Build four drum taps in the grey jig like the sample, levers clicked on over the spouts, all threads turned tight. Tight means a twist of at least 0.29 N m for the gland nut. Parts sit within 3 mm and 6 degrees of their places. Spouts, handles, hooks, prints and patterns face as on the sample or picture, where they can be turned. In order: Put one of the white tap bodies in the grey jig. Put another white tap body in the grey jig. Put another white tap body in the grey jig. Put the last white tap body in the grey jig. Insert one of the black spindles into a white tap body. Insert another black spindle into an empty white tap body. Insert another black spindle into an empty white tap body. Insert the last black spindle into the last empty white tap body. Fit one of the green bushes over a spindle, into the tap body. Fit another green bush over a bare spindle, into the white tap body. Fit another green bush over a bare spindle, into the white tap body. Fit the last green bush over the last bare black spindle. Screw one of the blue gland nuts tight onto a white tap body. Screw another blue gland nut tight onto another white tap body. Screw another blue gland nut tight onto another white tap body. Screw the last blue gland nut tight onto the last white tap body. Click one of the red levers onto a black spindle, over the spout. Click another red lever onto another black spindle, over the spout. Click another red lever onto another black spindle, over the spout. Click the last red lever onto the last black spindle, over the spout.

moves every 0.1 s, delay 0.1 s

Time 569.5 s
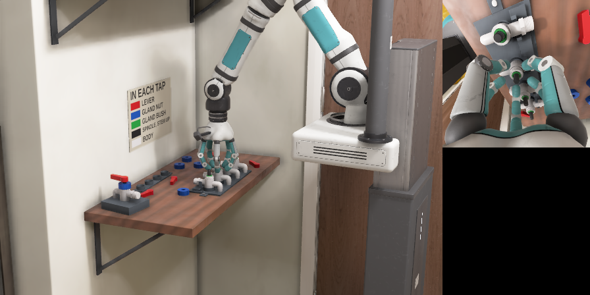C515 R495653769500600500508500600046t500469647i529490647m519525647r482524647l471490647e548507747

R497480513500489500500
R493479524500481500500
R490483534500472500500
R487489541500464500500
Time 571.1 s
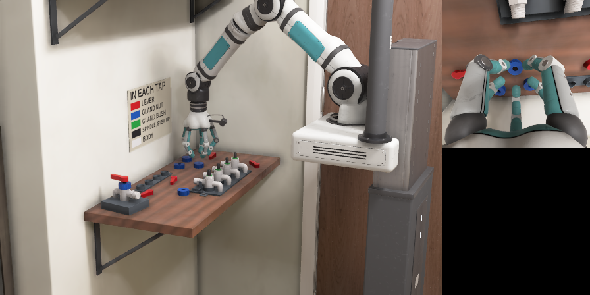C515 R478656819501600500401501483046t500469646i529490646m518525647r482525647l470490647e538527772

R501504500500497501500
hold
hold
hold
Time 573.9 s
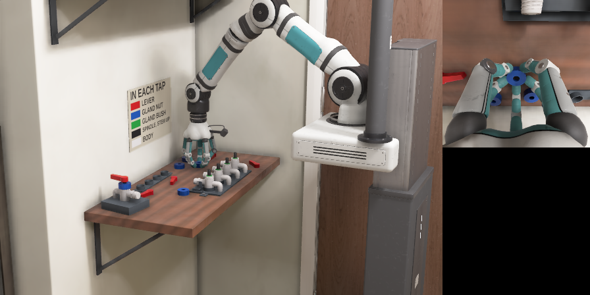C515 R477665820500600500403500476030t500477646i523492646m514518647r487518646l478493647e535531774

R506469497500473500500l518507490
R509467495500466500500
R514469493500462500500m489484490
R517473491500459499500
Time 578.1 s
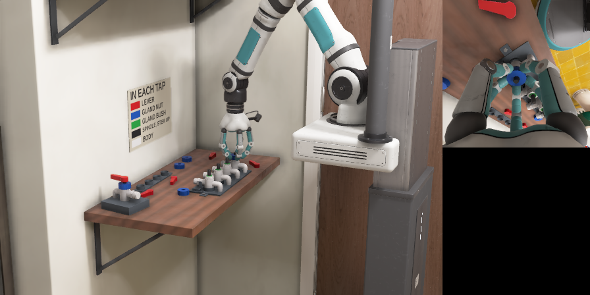C515 R509653803500600500457500410029t500477646i523493646m514518647r487518646l479493647e554509763

R501499500501553500500
R501499500500553501500
R502499500500553501500
R502499500500553500500
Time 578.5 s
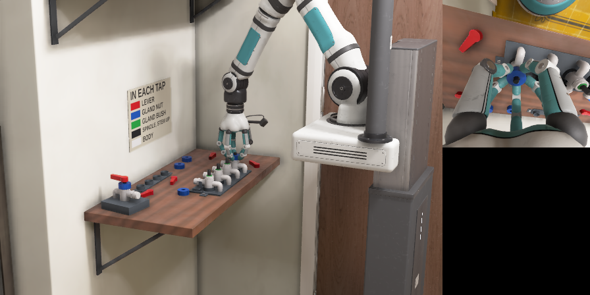C515 R509653803500600500406500467029t500477646i523493646m514518647r487518646l479493647e554509763

R501499499500553500500
R501500499500554500500
R501499500500554500500
R501499500500553500500m488484490r508484491
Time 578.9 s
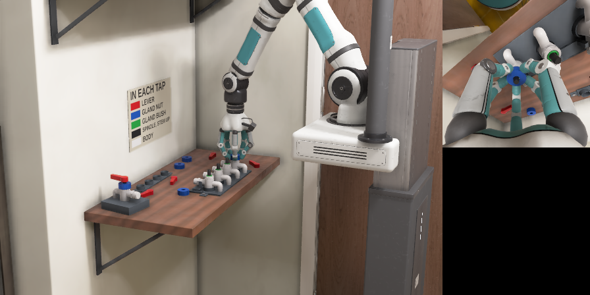C515 R509653803500600500410500544029t500477646i523493646m514518647r487518646l479493647e554509762

R501499500500553501500
R501500500500553501500
R501500500500553500500
R500499500500553500500
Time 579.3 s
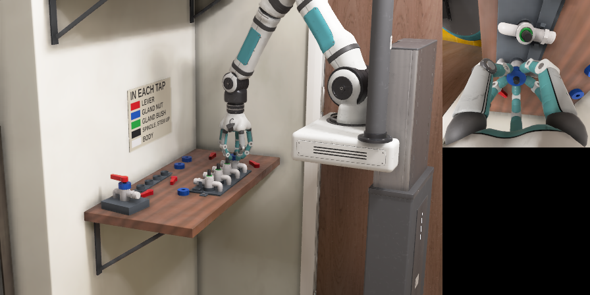C515 R509654803500600500469500595029t500477646i523493646m514518647r487518646l479493647e554509762

R500499500500554500500
R501499500500554500500
R501499501500553500500
R501499501501553501500
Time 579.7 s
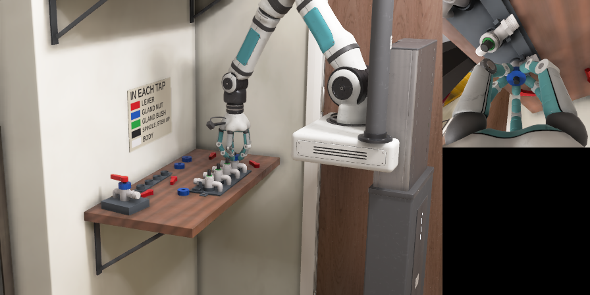C515 R509654803500600500546500589029t500477646i523493646m514518647r487518646l479493647e554509763

R501500500501553501500
R501499500500553500500
R501499501500553500500
R501499501500553500500
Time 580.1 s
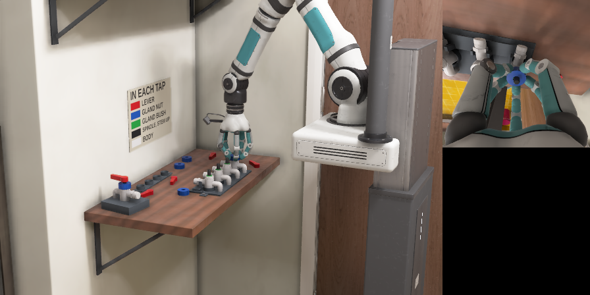C515 R509654803500600500595500530029t500477646i523493646m514518647r487518646l479493647e554509763

R501500500500551501500
R501500500501547500500
R501499500501532500500
R501499500500513500500
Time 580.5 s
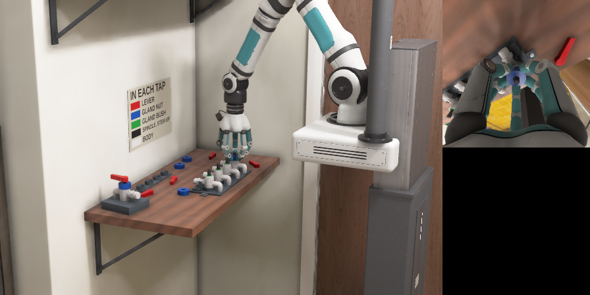C515 R509654803500600500590500457029t500477646i523493646m513518647r487518646l479493647e554509763

hold
R502499501500500500500
Ri484507491m490486491r508486492l515506492
R501499500500501500500t500505498i493503497m496493497r503493497l507503497
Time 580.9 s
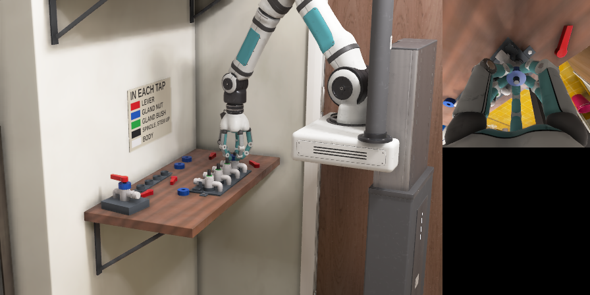C515 R509654803500600500585500447029t500477646i523493646m513518647r487518646l479493647e554509763

R501498500t500499500i500499500m500500501r500500501l500500501
R501498500500501500500i501500500m500501500r500501500l499500500
R501498500t500499500i501500500
R501498500500493500500m500500499r500500499l500500499
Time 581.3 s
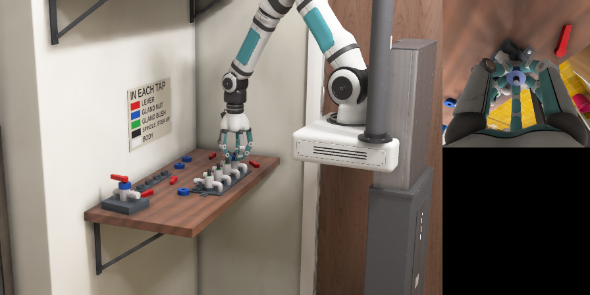C515 R509654803500600500584500446033t500475647i524492647m514520648r486520647l477492648e554509763

R501498500500481500500t500498499i501500499m501501499r499501499l499499499
R501499500500467500500t500494499i505498499m504505499r496504499l494498499
R501499499500455500500t500494500i506498500m505506499r496505500l493498499
R501499499500449500500t500496501i504498501m503504500l495499500
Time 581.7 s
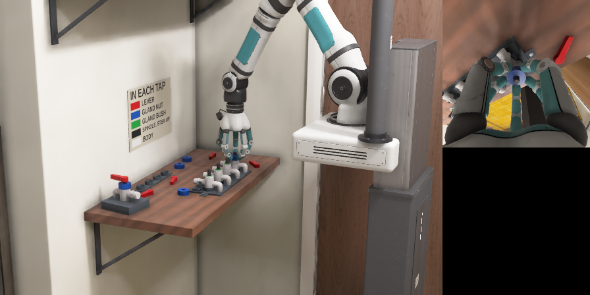C515 R509653803500600500595500470037t500473646i526492646m515521647r485521646l475491646e554509763

R501499500500447500500
R501499500500447500500
R501499500500447500500
R501500500500447500500
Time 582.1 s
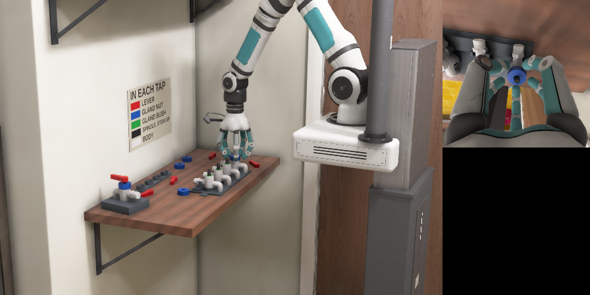C515 R509653803500600501589499545046t500469647i530490647m519525646r482525646l470490646e554509762

R501500500500446500500
R501499500499446500500
R501499500499447500500
R501499500500447500500
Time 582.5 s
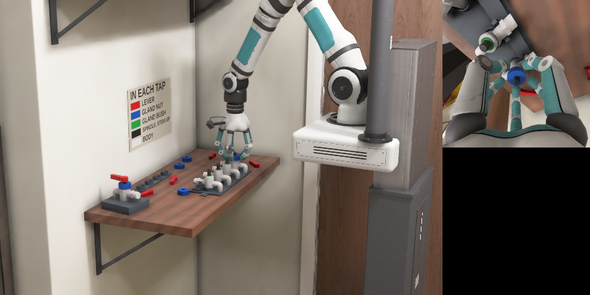C515 R509653803500600500529500596046t500469647i530490647m519525646r482525646l470490646e555509762

R501499500500447500500
R501499500500447500500
R501500500500447500500
R501500500500447500500
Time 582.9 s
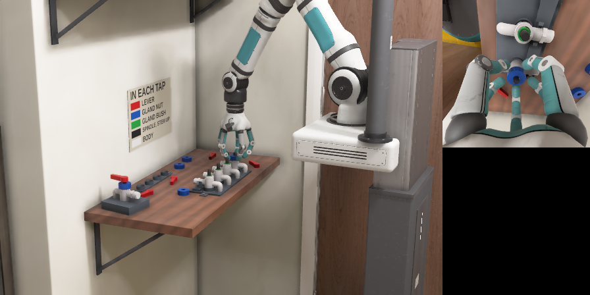C515 R509653803500600500453500588046t500469647i530490647m519525646r482525646l470490646e555509762

R501499500500447500500
R501499500500447500500
R501499500500447500500
R501499500500447500500
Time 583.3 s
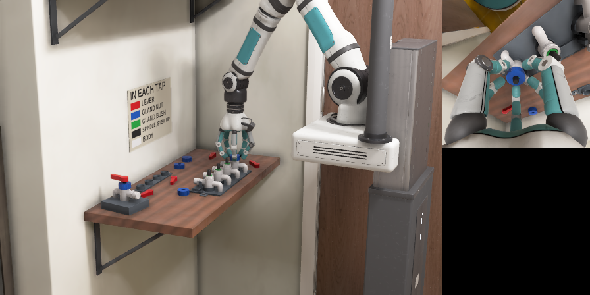C515 R509653803500600500404500528046t500469647i530490647m519525646r482525646l470490646e555509762

R501499500500447500500
R501499500501447500500
R501499500501447500500
R501499500500446500500
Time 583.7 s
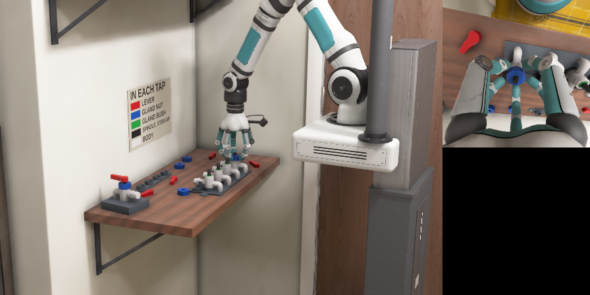C515 R509653803500600500412500452046t500469647i530490647m519525646r482525646l470490646e555509762

R501500500500446499500
R501500500500447500500
R501499499500447500500
R501499500500447500500
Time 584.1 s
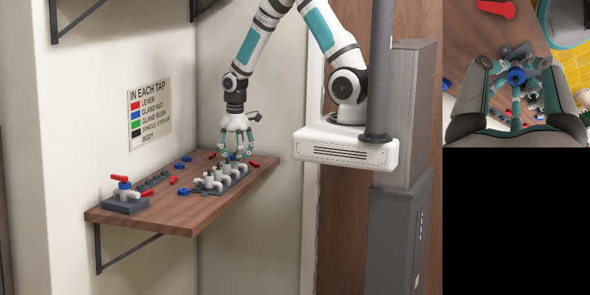C515 R509653803500600500473500404046t500469647i530490647m519525646r482525646l470490646e554509763

R501499500500448500500
R501499500500450500500
R501499500500460500500
R501499500500479500500
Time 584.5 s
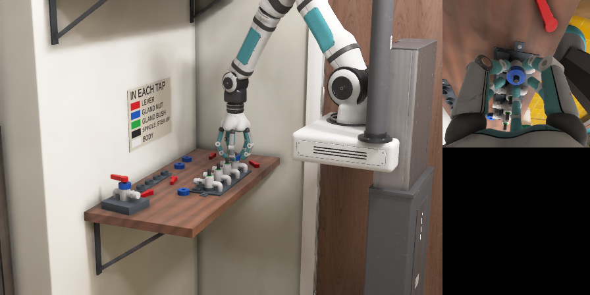C515 R509653803500600500548500412046t500469647i530490647m519525646r482525646l470490646e554509762

hold
hold
R501500500500500500500t500502500i498501500m499499500r501499500l501500500
R501501500500499500500t500505500i495502500m497496500r503497500l504501500
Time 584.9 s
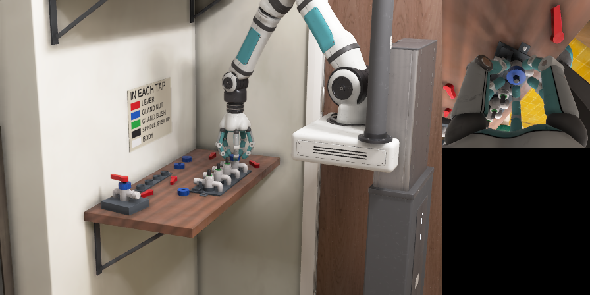C515 R509653803500600500564500423046t500469647i530490647m519525646r482525646l470490646e554509762

Rt500505500i495502500r503496500
R501500500500502500500t500505500i494502500m497496500l504502500
R501499500500504500500t500505500i494502500m497496500r503496500l504502500
R501499500500508500500t500505500i494502500m497496500r503496500l504502500
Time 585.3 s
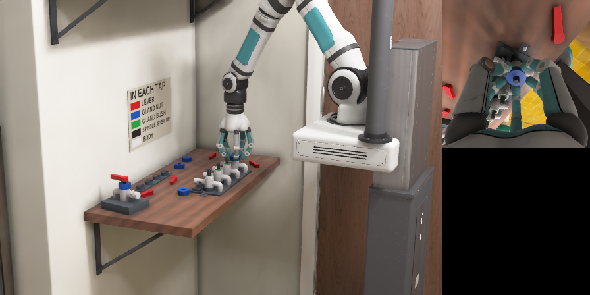C515 R509654803500600500563500423037t500474647i525492647m516522647r484522646l474491646e554509763

R501499500500522500500i494502499m497496500r503496500l504501500
R501500500500536501500t500502500i497501499m499499500r501499500l501500500
R501500500500545501500t500506497i491503495m495493496r504493496l507502497
R501501500500550500500t500511494i485506492m491487492r508487492l514504493
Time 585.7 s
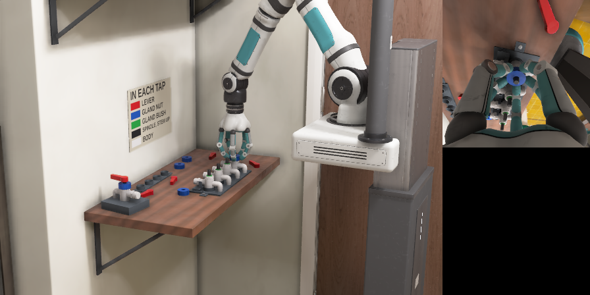C515 R509654803500600500537500407033t500477648i522493648m515520648r486520648l476493647e554509763

R501501500500552500500t500514492i480507489m488484489r511483489l519505490
R501501500500552500500i481507489
R501501500500552500500l517504491
R501500500500553500500
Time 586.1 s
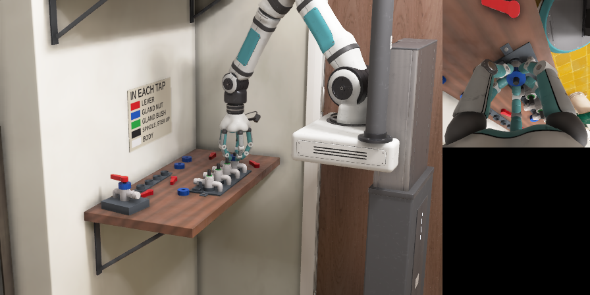C515 R509654803500600500463500407030t500478646i520493647m514519646r486519646l477493646e554509763

R501500500500553500500i482507490
R501500500500552500500
R501500500501552500500
R501500501501552500500
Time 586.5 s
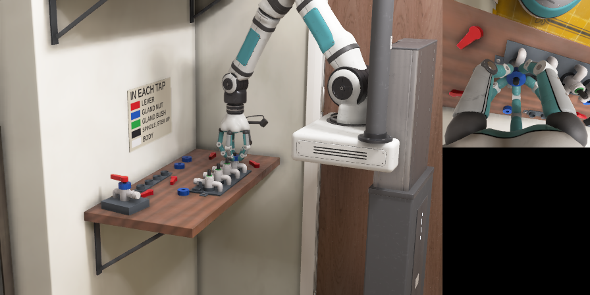C515 R509654803500600500408500460030t500478646i520493647m513519646r486519646l477493646e554509763

R501500501500552501500
R501500501500552501500
R501500500500553500500
R501500500500553500500
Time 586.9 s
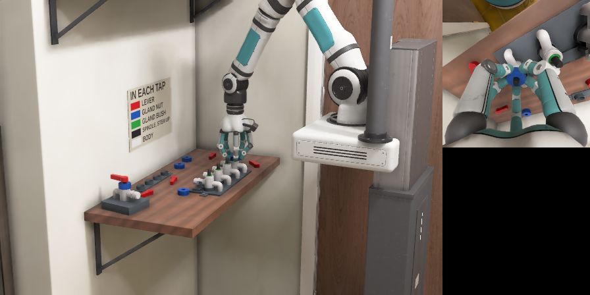C515 R509654803500600500407500536030t500478646i520493647m513519646r486519646l477493646e554509763

R502500500500552500500
R502500501500552501500
R502500501501552501500
R501500500500552500500t500513494i483508490m490485491
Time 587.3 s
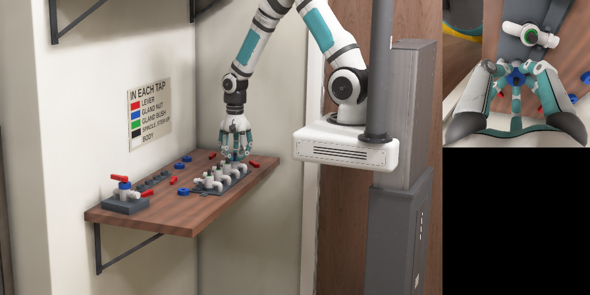C515 R509654803500600500459500591030t500478646i520493647m513519646r486519646l477493646e554509763

R501500500500552500500
R501500500500553500500
R501500500500553500500
R501500500500552500500
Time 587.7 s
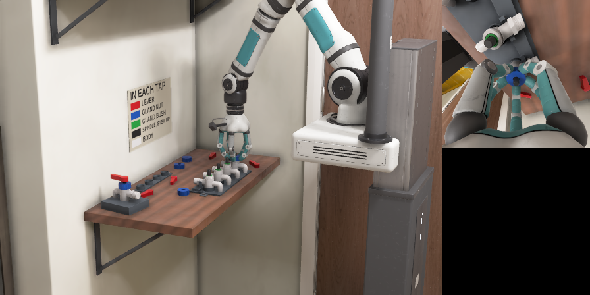C515 R509654803500600500535500594030t500478646i521493647m514519646r486519646l477493646e554509763

R502500500500552500500
R502500500501552500500
R501500500501552500500
R501500500500552501500
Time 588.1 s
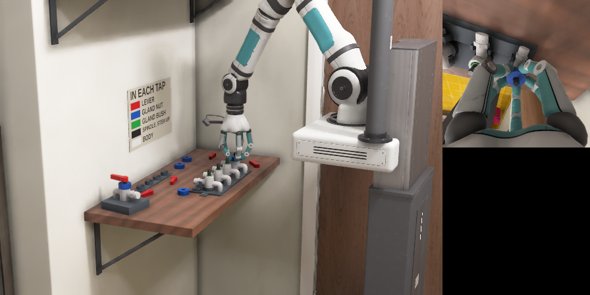C515 R509654803500600500591499542030t500478647i521493647m514519646r486519646l477493646e554509763

R501500500500552501500
R501500500500548500500
R501500500500542500500
R501500500500528500500
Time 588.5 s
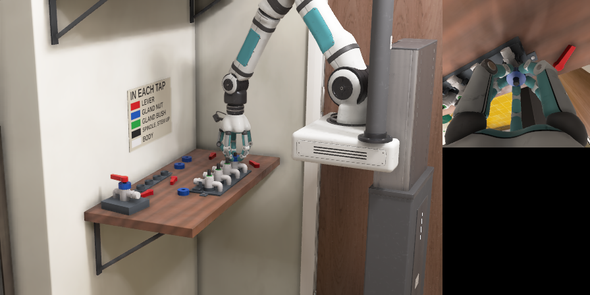C515 R509655803500600500595500469030t500478647i521493647m514519646r486519646l477493646e554509763

hold
R501500500500502500500t500510495i486508492m492488493r508487493l514504493
Rr507487493
Ri487507493l513504493
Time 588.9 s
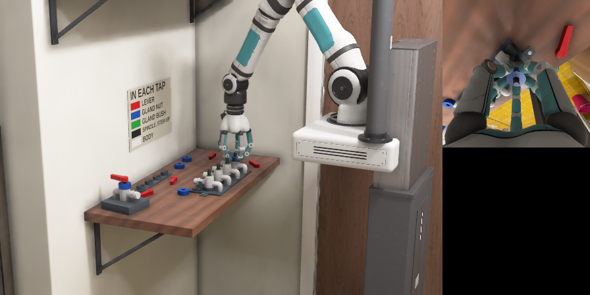C515 R509655803500600500585500447030t500478647i521493647m514519646r486519646l477493646e554509763

Rt500505498i494503497m496494497r504494497l506502497
R501499500500501500500t500499500i500499500m500499500r501500500l501500500
R501498500500502500500m501500500r500501500l499500500
Rt500499500i501500500m500501500
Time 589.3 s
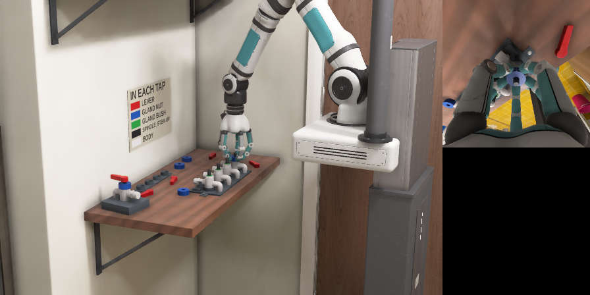C515 R509654803500600500584500446032t500477647i521493647m514520647r486520647l476493646e554509763

R501499500500492500500m500501500r500501500
R501498500500481500500t500499499i502500499m501501499r499501499l499499499
R501498500500467500500t500494499i506498499m503504499r497504499l495498499
R501499500500455500500t500492499i508498499m504505499r496505499l494498500
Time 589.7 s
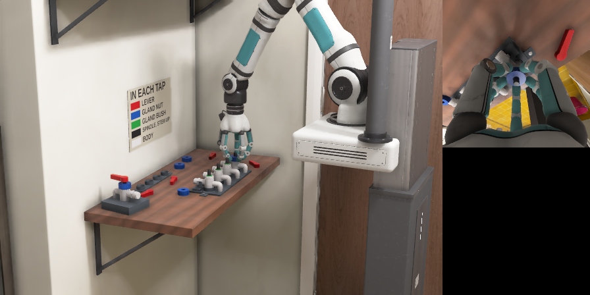C515 R509654803500600500590500457035t500476647i523492647m515521647r485521647l475493646e554509763

R501499500500449500500t500495500i506498500m503504500r497504500l495498501
R501499500500447500500m501502501r499501501l499499501
R501499500500446500500m500500501
R501499500500447500500i499500500
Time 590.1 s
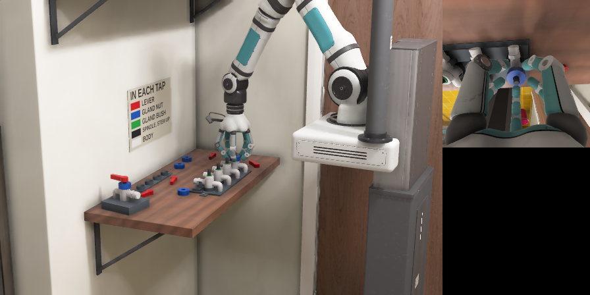C515 R509654803500600500596500527046t500469646i530490646m518525646r482525646l470490646e554509763

R501499500500447500500
R501500500500447500500
R501500500500447500500
R501499500500447500500
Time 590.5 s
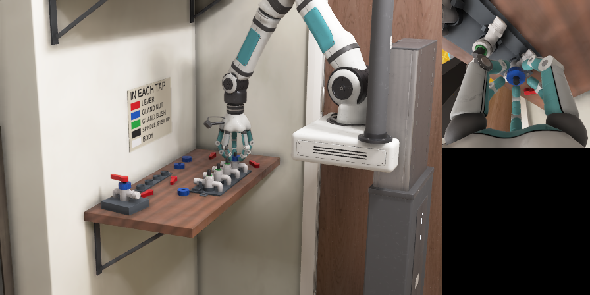C515 R509654803500600501548499588046t500469646i529490646m518525647r482525647l471490647e554509763

R501499500500447500500
R501499499500447499500
R501499499500447499500
R501499500500446500500
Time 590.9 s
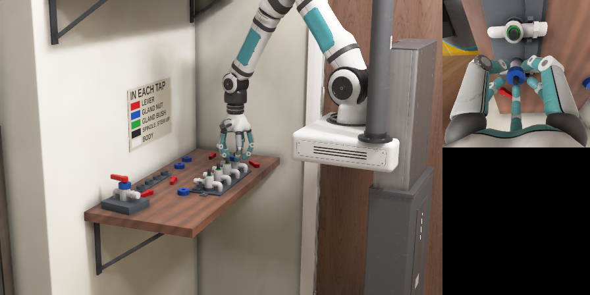C515 R509654803500600501472499596046t500469646i529490646m518525647r482525647l471490647e554509763

R501499501500446500500
R501500500500447500500
R501500500500447499500i501500500
R501499500500447499500
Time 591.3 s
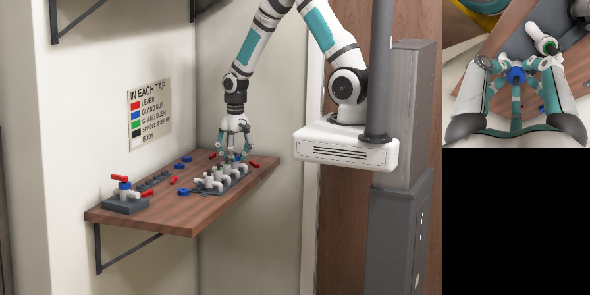C515 R509654803500600501412499547046t500469646i529490646m518525647r482525647l471490647e554509763

R501499500500447500500
R501499500500447500500
R501499500500447500500
R501499500500447500500
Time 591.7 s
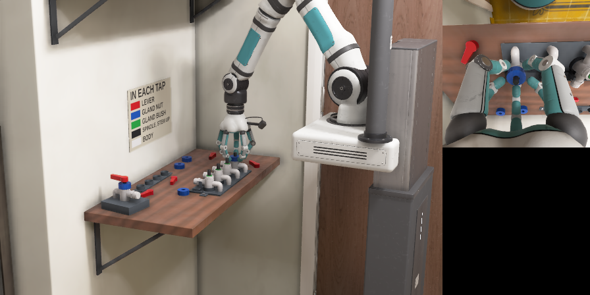C515 R509654803500600501405500470045t500469646i530490646m518525647r482525647l471490647e554509763

R501499500500447500500
R501499499500447499500
R501499500500447499500
R501500500500447500500
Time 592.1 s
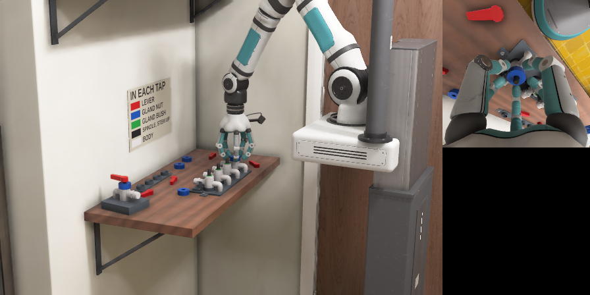C515 R509654803500600500454501411045t500469646i530490646m518525647r482525647l471490647e554509763

R501500500500447500500
R501499500500447500500
R501499500500449500500
R501499500500460500500
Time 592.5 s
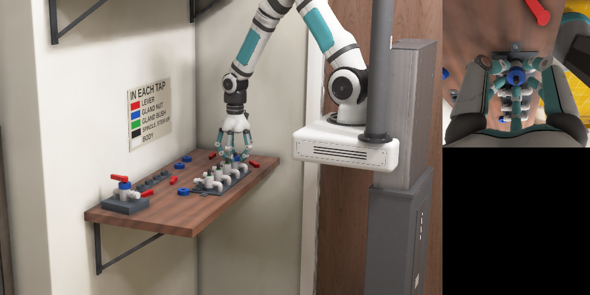C515 R509654803500600501531500405045t500469646i530490646m518525647r482525647l471490647e554509763

R501499500500480500500
hold
hold
R501500500500499500500t500501500i499500500m499498500r501499500l501501500
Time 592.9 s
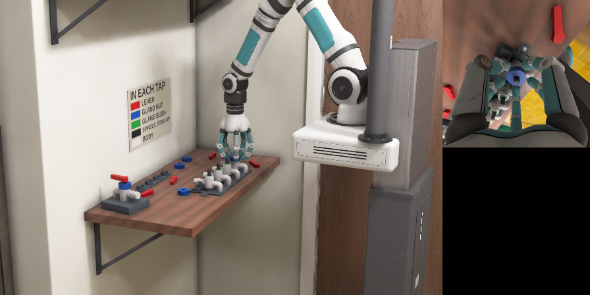C515 R509654803500600501563500423045t500469646i530490646m518525647r482525647l471490647e554509763

R501501500500498500500t500504500i496501500m497495500r503496500l504502500
R501501500500500500500l505502500
R501500500500502500500t500504500i496502500m497495500r503496500l505501500
R501499500500504500500t500504500i496502500m496495500r503495500l505501500
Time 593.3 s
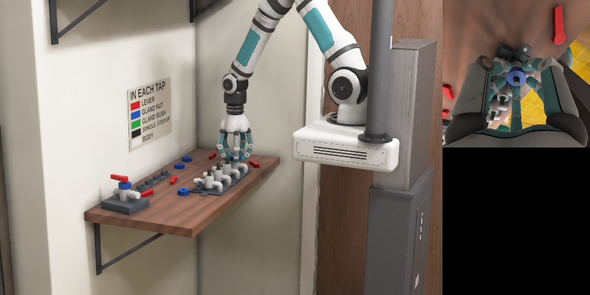C515 R509654803500600501564500423039t500472646i527491646m516522647r484522647l474492647e554509763

R501499499500508500500t500504500i496502500m496495500r503496500l505501500
R501499500500522501500t500504500i495501500m499499499r503495500l502501500
R501500500500536501500t500499500i495501500r500500499l500500499
R501500500500545500500t500502499i498501499m496495498r503496498l504501498
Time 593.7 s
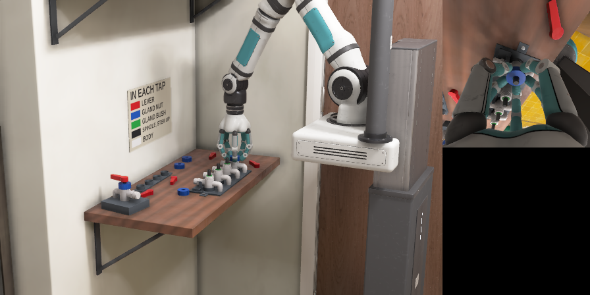C515 R509654803500600501550500414032t500475647i523493647m514519648r486519648l477492647e554509763

R501500500500550500500t500505498i494502497m493491496r505492496l510502496
R501501500500552500500i494502496r506492496l510503496
R501501500500553500500t500505498
R501501500500553500500i494503497
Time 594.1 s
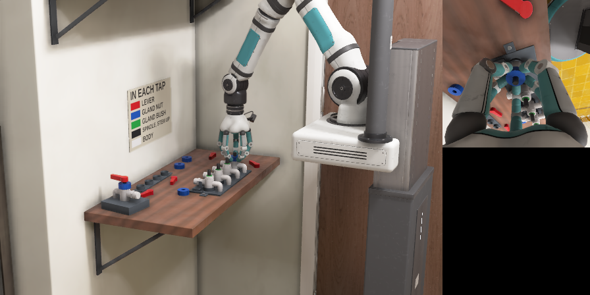C515 R509655803500600500481500402031t500475647i522492646m514518647r487519647l477493647e554509763

R502501501500552501500m493493496
R502500501500552501500l509502497
R502500500500553500500
R501501500500553500500
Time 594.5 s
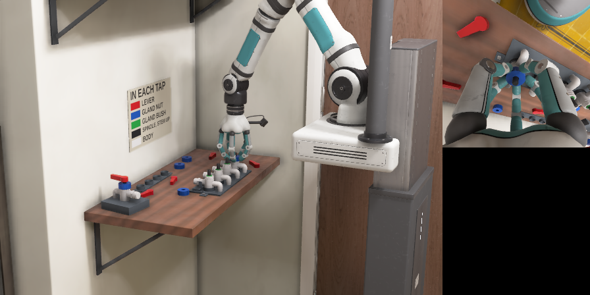C515 R509655803500600500418500443031t500476647i522492646m514518647r487519647l477493647e554509763

R501501500500552500500
R501500500500552500500
R502500500500553500500
R502501500500553500500i495503498r504492497l509501496
